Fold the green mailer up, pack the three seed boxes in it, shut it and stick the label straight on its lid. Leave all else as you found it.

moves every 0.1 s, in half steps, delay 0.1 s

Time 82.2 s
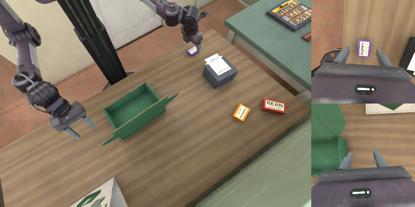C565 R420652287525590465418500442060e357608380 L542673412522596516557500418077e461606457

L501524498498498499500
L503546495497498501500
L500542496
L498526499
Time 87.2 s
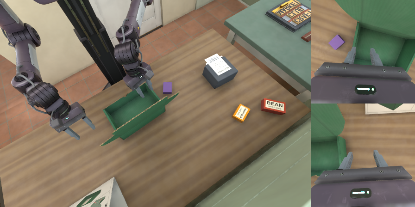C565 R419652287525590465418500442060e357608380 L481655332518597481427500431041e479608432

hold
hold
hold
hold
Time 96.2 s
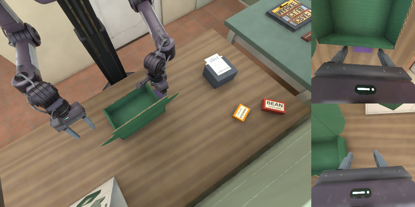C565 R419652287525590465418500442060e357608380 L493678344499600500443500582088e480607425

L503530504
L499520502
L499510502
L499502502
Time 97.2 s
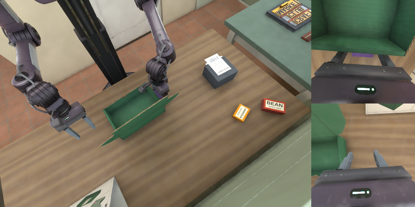C565 R420652287525590465418500442060e357608380 L493683344500600500443500582088e483607425

hold
hold
hold
hold
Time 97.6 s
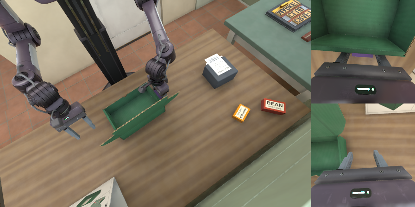C565 R420652287525590465418500442060e357608380 L493683344500600500443500582060e483607425

hold
hold
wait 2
Le486504501
Le475506505
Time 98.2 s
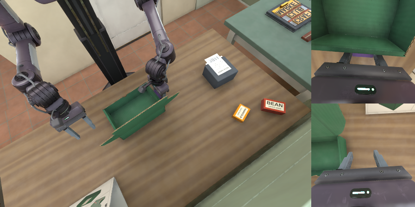C565 R420652287525590465418500442060e357608380 L493683344500600500443500582059e482607426

Le474506506
L503486504
L506464506
L508444507
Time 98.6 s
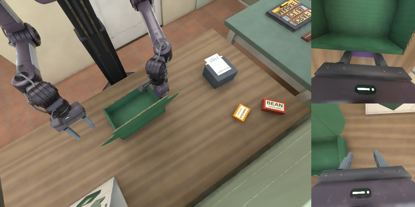C565 R419652287525590465418500442060e357608380 L494680344500600500443500582059e477608427

L506428506
L501422503
L494420499
L479434489
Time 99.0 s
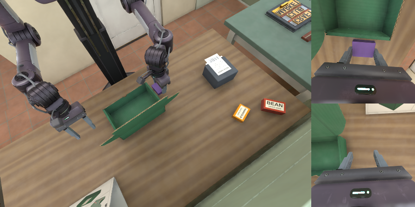C565 R420652287525590465418500442060e357608380 L494664345500600500443500582059e465609424

L459458471
L444480456500500500500
L439496453
L445516459
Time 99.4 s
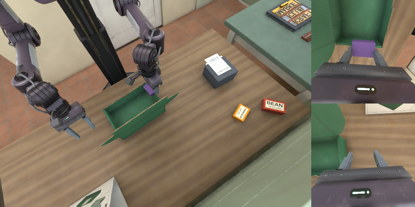C565 R419652287525590465418500442060e357608380 L483658336500600500443500582059e462608418

L458544473
L476564485
L493576496
L501570503e535498503
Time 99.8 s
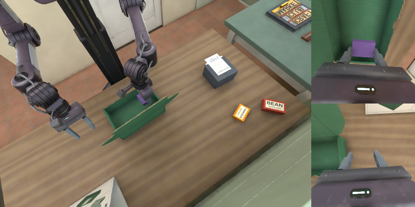C565 R419652287525590465418500442060e357608380 L477671331500600501443500582059e471607417

L504556505
L500540504
L499528502
L499520502
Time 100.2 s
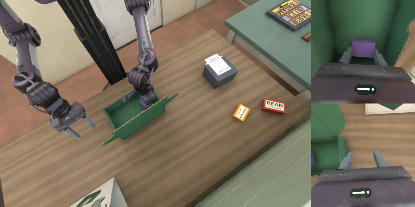C565 R419652287525590465418500442060e357608380 L477681331500600500443500582059e475606417

L501512503
hold
L501500503
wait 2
L499500502500500500510
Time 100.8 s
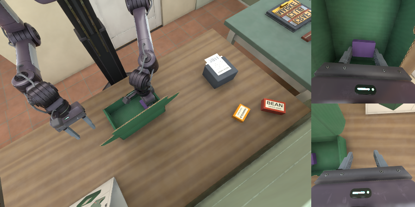C565 R419652287525590465418500442060e357608380 L477683332500600500443500582059e476606417

hold
hold
hold
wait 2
L501480503
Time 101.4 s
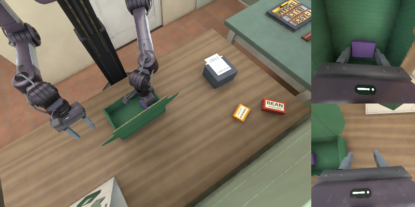C565 R419652287525590465418500442060e357608380 L477683332500600500443500582069e476606417

L499446502
L501416503501500494500
L503396504502500480500
L517400518502492476500
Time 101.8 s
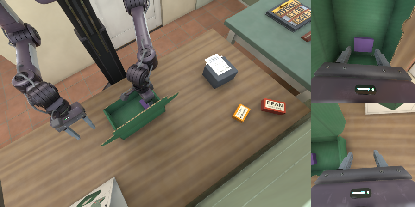C565 R420652287525590465418500442060e357608380 L477670332504600500443502582069e471607418

L544426544501480482500
L569460569498466487500
L583484582494454490500e522506580
L588496584492448493500e524502586
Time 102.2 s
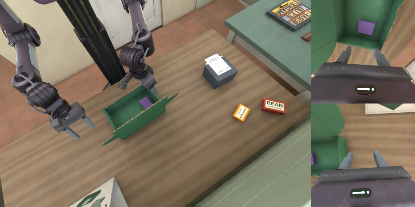C565 R419652287525590465418500442060e357608380 L488656342516599501429511570069e472609431

L587500583491448495500e514498576
L585500582491448495500e500496566
L585500582491448495500e492494557
L585500582490448497500
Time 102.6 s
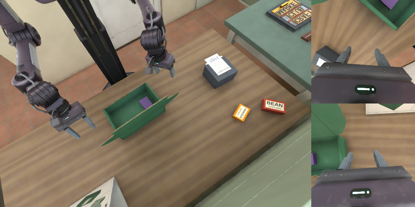C565 R420652287525590465418500442060e357608380 L507656360519598502408517536069e472608447

L585498582490448497500
L585498582490448497500
L583500582489448499500
L585500582489446499500
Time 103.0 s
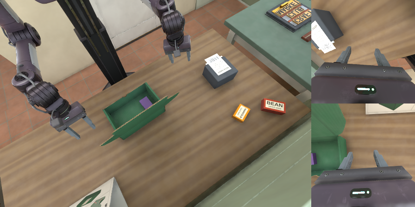C565 R420652287525590465418500442060e357608380 L526656379520598502402520496069e465607453

L583498582488446496500
L583498582488448496500
L585500582488448498500
L589500575488448498500
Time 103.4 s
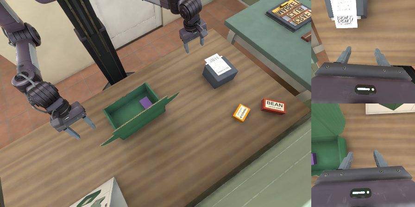C565 R420652287525590465418500442060e357608380 L544656397520598501412519456069e460608448

L594498565488446496500
L603498540488446496500
L611498513487448495500
L617498493487448495500
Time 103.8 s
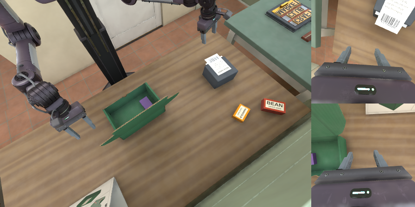C565 R420652287525590465418500442060e357608380 L566656409522598500438514423069e471609439

L619496487488446496500
L617496486489446494500
L617500486489446494500
L591514488488446496500
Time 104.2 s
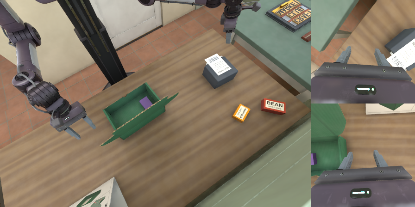C565 R420652287525590465418500442060e357608380 L592657407524597501474507404069e494603431

L547536494487446495500
L512538495490460497500
L497516496496482498500
hold
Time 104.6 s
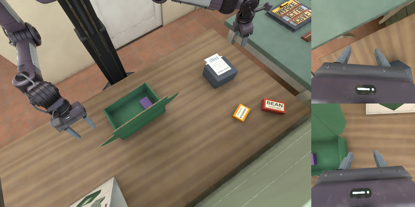C565 R420652287525590465418500442060e357608380 L602664406525597502508500400069e500600427

hold
hold
hold
hold
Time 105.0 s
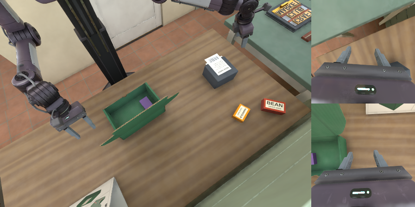C565 R420652287525590465418500442060e357608380 L601664406526597502509500400069e500600427

L498496499
hold
hold
hold
B502503496
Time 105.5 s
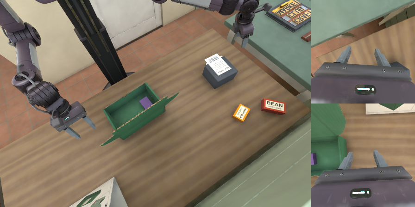C565 R420652287525590465418500442060e357608380 L601663406526597502508500400069e500600426

B508510484
B516520468
B524529453
B530536442
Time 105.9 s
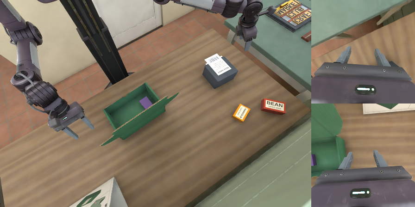C565 R417652286523590463415500448060e364608383 L606662392527596500502500400069e510600417

B534541435
B536542432
B534540435
B530535442
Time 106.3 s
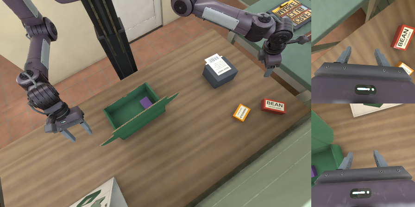C565 R415652282514590460406500466060e380608389 L622664348525597495482500402069e531600392

B524528453
B516519468
B507509485
hold
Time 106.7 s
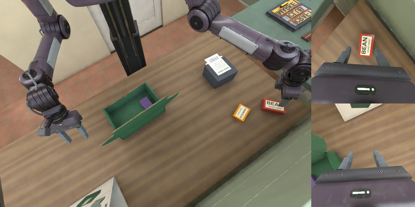C565 R412653280509591458402500478060e389608391 L625664319525597493469500405069e538600378

hold
hold
hold
hold
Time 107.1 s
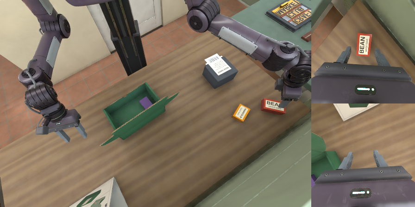C565 R411652281510590458403500478060e389608391 L624663321525596492470500405069e539600378

hold
hold
hold
hold
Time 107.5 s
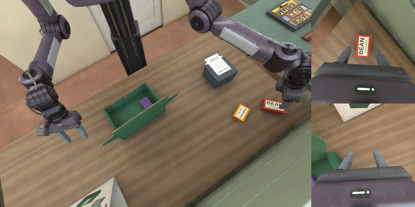C565 R411652280509590458403500478060e389608391 L625664320525597492470500405069e539600378

L497496501500500500519
hold
L499498502
hold
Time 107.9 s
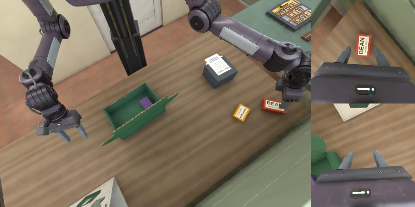C565 R411652280509590458403500478060e389608391 L625663320525597492469500405069e539600378

hold
hold
L497498501
L498516499
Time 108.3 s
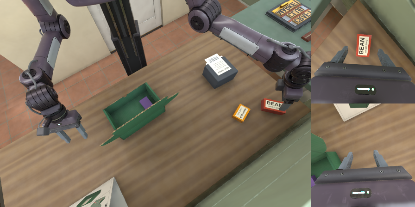C565 R411652280509590458403500478060e389608391 L624663320525597492469500405088e539600378

L500542500
L500558500
L500560500
L499554502
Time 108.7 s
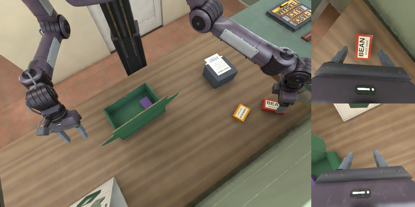C565 R411652280509590458403500478060e389608391 L625673320525597492469500405088e541598376

L497544501
L496530503
L497516501
L497506501
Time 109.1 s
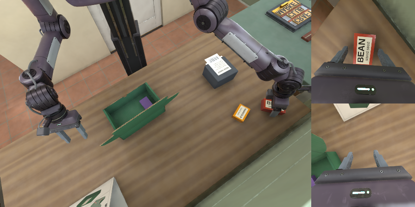C565 R411652280509590458403500478060e389608391 L625683320525597492470500405088e543596373

hold
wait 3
L498498504
L497498505
hold
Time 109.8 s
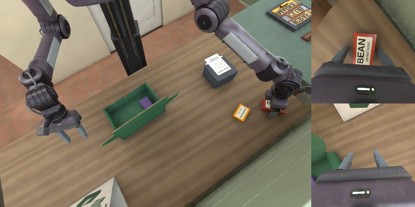C565 R411652280509590458403500478060e389608391 L625683320525597492469500405088e543596373

hold
L497496501500500500462
hold
hold
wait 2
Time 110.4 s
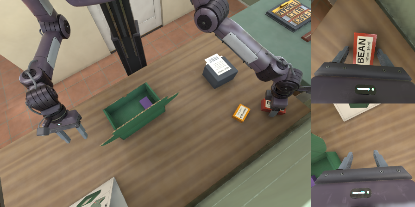C565 R411652280509590458403500478060e389608391 L625683320525597492469500405068e543596373

hold
hold
L499474502
L496442503500500500495
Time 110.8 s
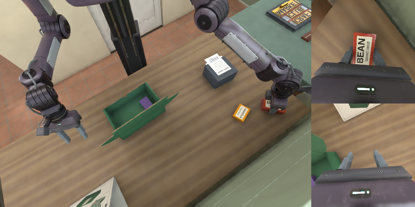C565 R411652280509590458402500478060e389608391 L625683320524597492469500405054e543596374

L496412503
L496394503
L497386501
L497388501
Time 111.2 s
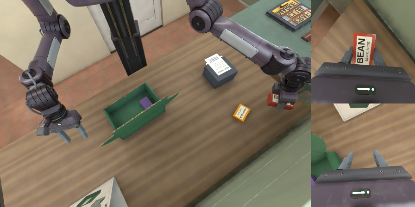C565 R411652280509590458402500478060e389608391 L625663320525597492469500405054e539600379

L499388502500500500500
L495388502
L466408509
L430440521
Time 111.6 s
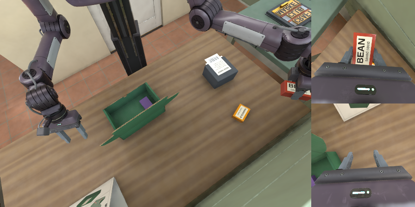C565 R411652280509590458403500478060e389608391 L624640320525597492469500405054e540601382

L403472527
L391488529
L389498529
L391500529
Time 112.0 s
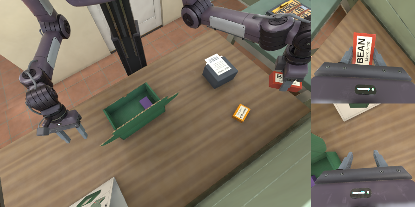C565 R411652280509590458402500478060e389608391 L603634325525596492469500405054e530606396

L391502529500504500500
L389502529500510500500
L391500529502512501500
L391500529501512503500
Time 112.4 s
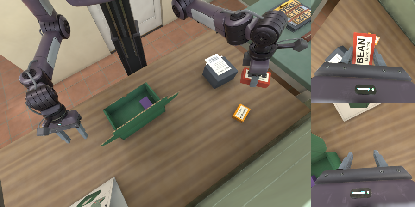C565 R411652280509590458403500478060e389608390 L579634331525596491465500406054e523607413

L391500529499514502500
L391500529500514500500
L391500529500514500500
L391502529500514500500
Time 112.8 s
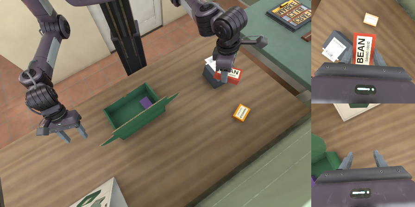C565 R411652280509590458403500478060e389608390 L555634337524596488456500410054e524602430

L391502529500512500500
L392500528499512502500
L392500528501514503500
L390502527501514503500
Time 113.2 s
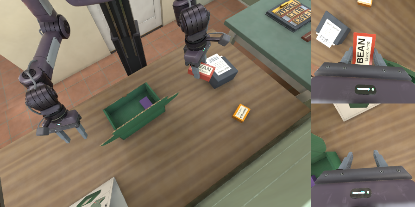C565 R411652280509590458403500478060e389608390 L531634343522596486447500415054e540592437

L389502512500514500500
L389502495500514500500
L394500472500514500500
L397500455501514503500
